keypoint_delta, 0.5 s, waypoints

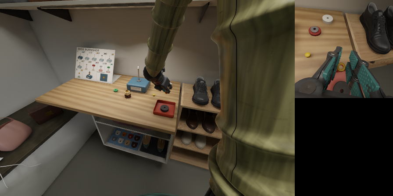R 128 374 619, 46 71 54, 77 -1 -64, 21. Head -27 36. Camera 502, 0 59 81, 100 0 0

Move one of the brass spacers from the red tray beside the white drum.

R556501684471497512467498533
